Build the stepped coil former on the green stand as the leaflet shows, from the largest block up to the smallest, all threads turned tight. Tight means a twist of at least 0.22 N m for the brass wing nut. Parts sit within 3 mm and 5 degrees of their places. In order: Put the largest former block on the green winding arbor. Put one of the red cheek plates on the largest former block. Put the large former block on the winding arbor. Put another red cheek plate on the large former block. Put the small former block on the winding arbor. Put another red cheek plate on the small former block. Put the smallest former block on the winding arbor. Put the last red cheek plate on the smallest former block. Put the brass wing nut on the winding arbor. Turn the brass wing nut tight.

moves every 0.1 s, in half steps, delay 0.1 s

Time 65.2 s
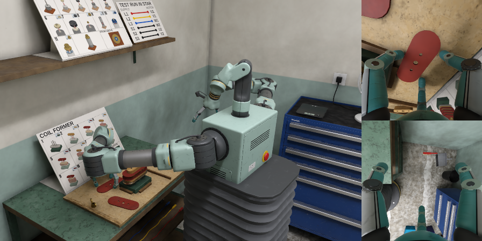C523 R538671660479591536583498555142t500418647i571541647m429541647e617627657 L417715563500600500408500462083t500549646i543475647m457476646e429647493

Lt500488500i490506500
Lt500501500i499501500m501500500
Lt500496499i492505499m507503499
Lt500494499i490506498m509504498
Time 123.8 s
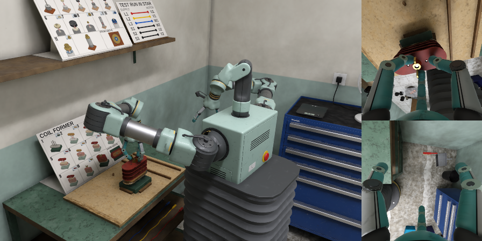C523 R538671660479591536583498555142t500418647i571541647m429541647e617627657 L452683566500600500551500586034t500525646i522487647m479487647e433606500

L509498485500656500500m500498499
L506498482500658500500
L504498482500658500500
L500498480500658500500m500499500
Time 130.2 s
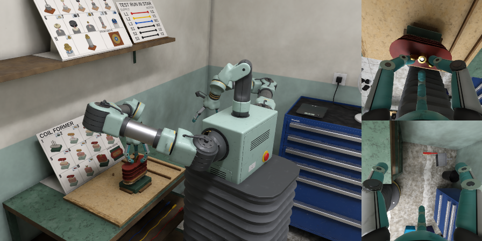C523 R538671660479591536583498555142t500418647i571541647m429541647e617627657 L453683562500600500492500600034t500525646i522488646m478488647e432606497

L487498489500666500500
L485498493500666500500t500499500i500501500
L482498496500664500500
L484498499500664500500t500499500e506484505
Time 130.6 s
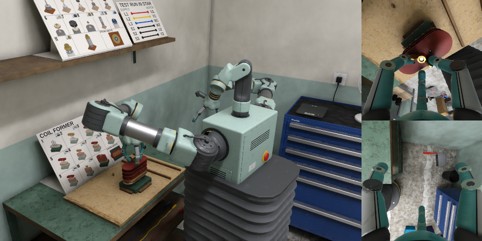C523 R538671660479591536583498555142t500418647i571541647m429541647e617627657 L450683560500600500579500561034t500525646i522488647m478488647e433604495

L486498503500666500500
L487498507500666500500
L489498509500666500500
L491498511500666500500
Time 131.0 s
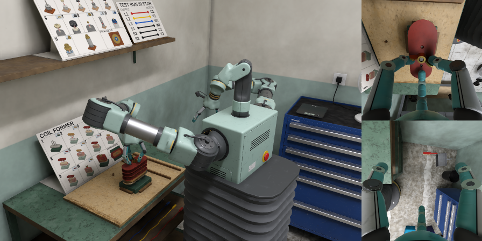C523 R537671660479591536583498555142t500418647i571541647m429541647e617627657 L448683561500600500598500478034t500525647i521487647m478488647e434602495

L495498514500666500500
L499498514500658500500
L501498510500616500500t500498500i502503500
L502498504500570500500i503504500
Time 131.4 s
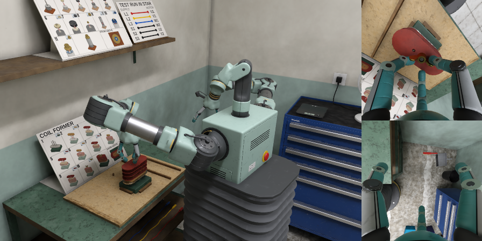C523 R538671660479591536583498555142t500418647i571541647m429541647e617627657 L447683563500600500556500417034t500526647i520486646m478488647e434601497

Li505505500
hold
Lt500496499i506505501
Li507506501
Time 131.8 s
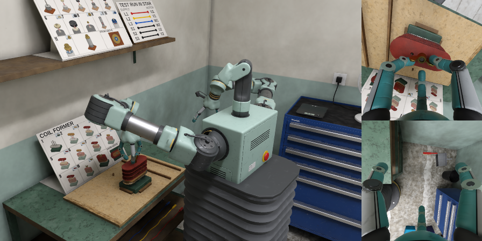C523 R538671660479591536583498555142t500418647i571541647m429541647e617627657 L447683564500600500529500404034t500527647i519485646m478488647e435600499

L500496496502494500500t500498499i509505501m498499500
L501484492502458502500t500498498i510506500
L501472488502414502500
L505462486500380500500i509505500e505482486
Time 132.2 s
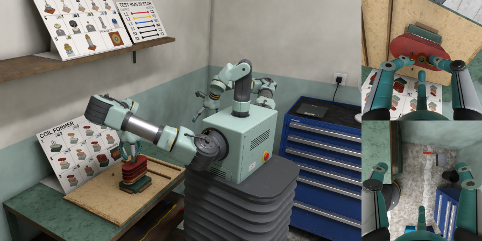C523 R537671660479591536583498555142t500418647i571541647m429541647e617627657 L447683564500600500538500408037t500526647i523487647m477487647e435600498

L509462489500362500500t500500499
L510472495500356500500t500502501i503502500
L510484501500354500500t500500501i495498500m502501500
L505492507502352500500t500499500i492497499m504502499
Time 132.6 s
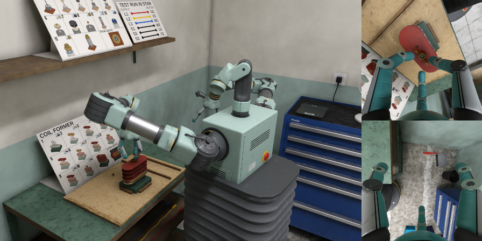C523 R538671660479591536583498555142t500418647i571541647m429541647e617627657 L448677563500600500590500456040t500526646i530491647m477487647e435598496

L499496510502352500500t500499500i494496500m501500500
L495498506502352500500t500498500i495499499m503502499
L492498501500352500500t500495499i493502498m507504498e498508504
L495498493500352498500t500501500i499500500m499499500e498506498
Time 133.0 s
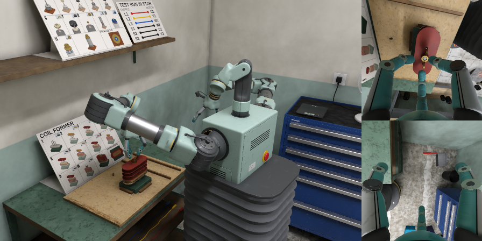C523 R537671660479591536583498555142t500418647i571541647m429541647e617627657 L448677564499600500597501523034t500524646i523487646m479488646e435599497

L495500488500358500500t500502501m497498501
L497512488500394500500
L499526492
L500532496502480500500
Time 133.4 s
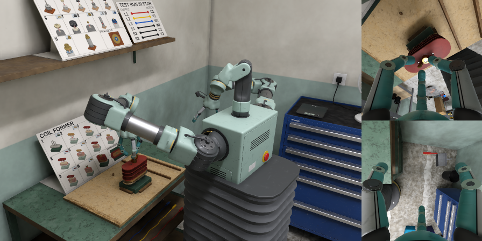C523 R538671660479591536583498555142t500418647i571541647m429541647e617627657 L447678563500600500552500585034t500525647i521488646m479488647e434601496

L500532498502502500500
hold
L502510498500506500500
hold
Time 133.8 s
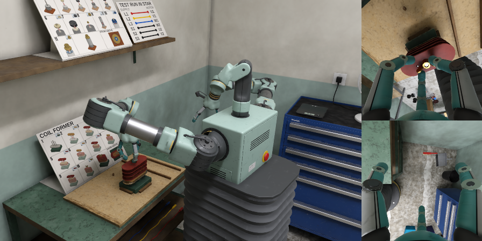C523 R537671660479591536583498555142t500418647i571541647m429541647e617627657 L447683563500600500550500587034t500525647i521488646m478488647e434603497

hold
hold
L500500502500544500500
L501500506500586500500
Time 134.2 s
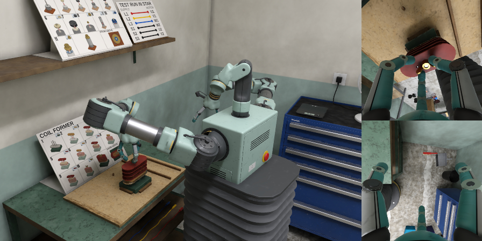C523 R538671660479591536583498555142t500418647i571541647m429541647e617627657 L447683563500600500550500586034t500525647i521488646m478488647e434603497

L503500510500624500500
L509498511500638500500
L513498507500644500500t500501500m504499500
L516498503500642500500m506499499
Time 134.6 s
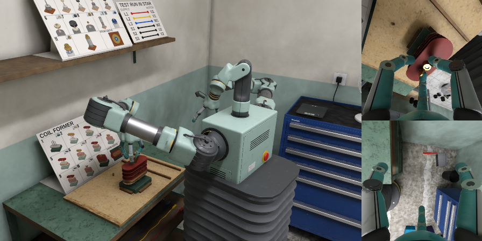C523 R537671660479591536583498555142t500418647i571541647m429541647e617627657 L447683566500600500591500542036t500524647i521488646m473489648e434602499

L501498492500478500500t500502500m508499498
Lm510499497
L493498485t500503500m512500497
Lt500503501m511499498
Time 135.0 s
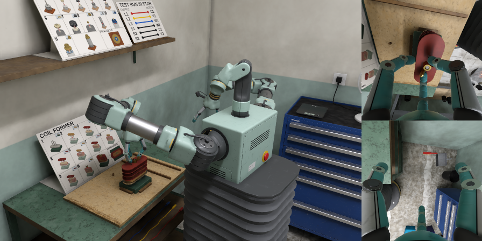C523 R538671660479591536584498555142t500418647i571541647m429541647e617627657 L448683566500600500598500519036t500523646i521488646m473488647e434602500

Lm508499499
L500494500500492500500t500504500i504498500m501496499
L500482500500488500500t500503500m499496500
L500466498502478500500t500503500i504498501m497496500
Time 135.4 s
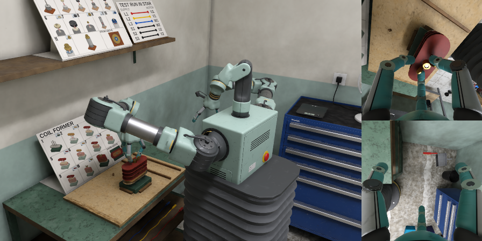C523 R538671659479591536583498555142t500418647i571541647m429541647e617627657 L447683565500600500590500543035t500527647i522487646m481487646e434603499

L499446490502474500500t500510500i510494500m489493500
L498430478502474502500t500517500i515491500m480489500
L494418449505474507500m483493501
L491416419509474513500m490497501
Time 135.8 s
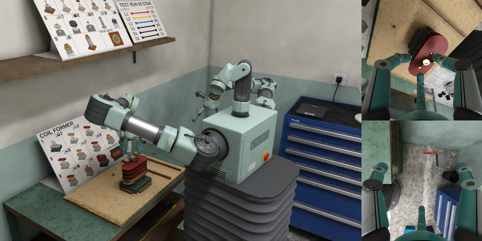C523 R537671660479591536583498555142t500418647i571541647m429541647e617627657 L447677565500600501585500553059t500538647i532481647m470479646e435599497

L486424392511474517500m497501500
L485440376512476519500
L483456376511480515500e524490368
L486470386507484511500e523502378
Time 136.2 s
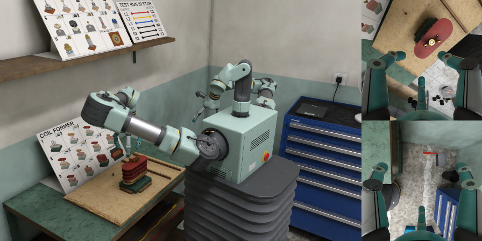C523 R538671660479591536583498555142t500418647i571541647m429541647e617627657 L444664549490599506575503566076t500546647i540477646m461477647e438594473

L488480409503488506500
L492488431502492504500
L496492459
hold
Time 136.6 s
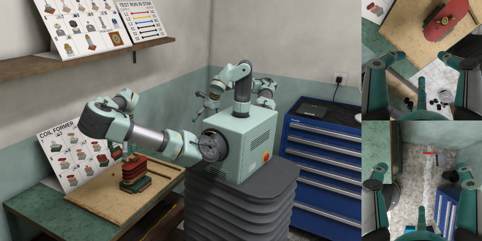C523 R537671659479591536583498555142t500418647i571541647m429541647e617627657 L442661536486599508571504570076t500546647i540477646m461477646e441595462

L501496492500498500500
hold
hold
hold
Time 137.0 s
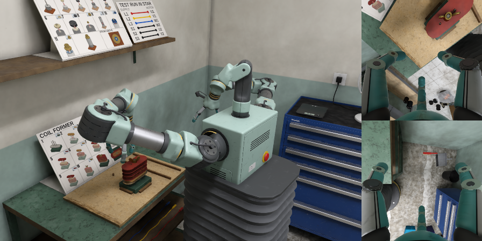C523 R537671660479591536583498555142t500418647i571541647m429541647e617627657 L442661533486599508570504571076t500546647i540477646m461477646e441595459

hold
hold
hold
hold
